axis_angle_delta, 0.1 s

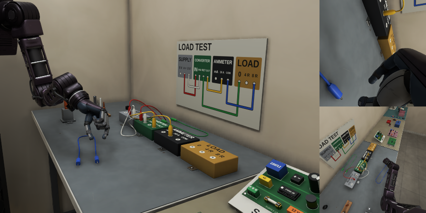R -86 -573 76, -52 -31 -80, 52 -85 0, 14, tips 12 21 105, 13 58 105, 5 37 62, -8 34 56, -18 32 50. Base. Camera -749 -1009 337, 92 33 -21, 34 -94 0

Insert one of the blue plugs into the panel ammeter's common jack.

position: -0.3 0.1 -1.1; rotation: -0.24 0.31 0.92 3.8; gripper: 1.4; thumb: 0.0 0.0 0.0; index: -0.1 0.0 0.0; middle: 0.0 0.0 0.0; ring: 0.0 0.0 0.0; little: 0.0 0.0 -0.1
base: 0.0 0.0 0.0
